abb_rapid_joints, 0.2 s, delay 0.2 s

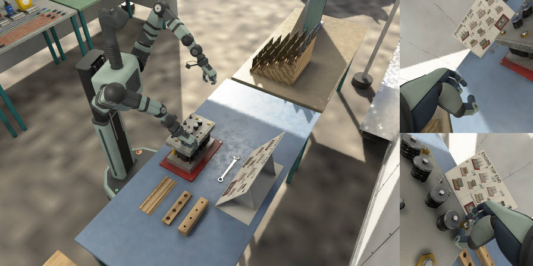R joints 145 26 20 118 25 8 -17, 521 -211 195, -1 0 -100, 100 5 -1, 14, tips 14 21 90, 14 59 92, 6 36 62, -8 34 56. L joints 162 26 14 119 17 -9 -29, 500 205 282, 0 0 -100, -96 29 0, 14, tips 14 -21 90, 14 -59 91, 5 -36 62, -8 -34 56. Torso joints 723. Base. Camera 907 -1174 1428, -22 64 -74, 95 31 -1
T_ROB_R: MoveAbsJ [144.9,25.6,19.7,117.5,25.0,7.8,-16.5], vmax, fine, tool0;
T_ROB_R: g_MoveTo 14.2;
T_ROB_R: Set_thumb [14.1,20.6,90.5];
T_ROB_R: Set_index [14.0,58.5,91.5];
T_ROB_R: Set_middle [5.6,36.3,62.0];
T_ROB_R: Set_ring [-8.4,33.8,55.6];
T_ROB_L: MoveAbsJ [161.7,26.3,14.4,118.9,17.1,-8.8,-28.7], vmax, fine, tool0;
T_ROB_L: g_MoveTo 13.9;
T_ROB_L: Set_thumb [13.8,-20.9,90.0];
T_ROB_L: Set_index [14.2,-58.5,91.2];
T_ROB_L: Set_middle [5.4,-36.3,62.2];
T_ROB_L: Set_ring [-8.1,-33.8,55.6];
Set_torso [723.3];
Set_base [0.0,0.0,0.0];

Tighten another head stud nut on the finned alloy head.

T_ROB_R: MoveAbsJ [142.9,34.6,14.4,108.4,5.7,-13.6,-60.7], vmax, fine, tool0;
T_ROB_R: Set_thumb [13.5,19.8,90.6];
T_ROB_R: Set_index [13.8,58.1,91.3];
T_ROB_R: Set_middle [5.6,36.8,61.5];
T_ROB_R: Set_ring [-8.4,33.8,55.7];
T_ROB_L: MoveAbsJ [161.6,26.3,14.4,118.8,17.1,-8.9,-28.7], vmax, fine, tool0;
T_ROB_L: g_MoveTo 13.7;
T_ROB_L: Set_thumb [13.7,-20.9,90.0];
T_ROB_L: Set_index [14.0,-57.7,91.6];
T_ROB_L: Set_middle [5.4,-36.3,62.3];
T_ROB_L: Set_ring [-8.1,-33.8,55.7];
Set_base [0.0,0.1,0.0];
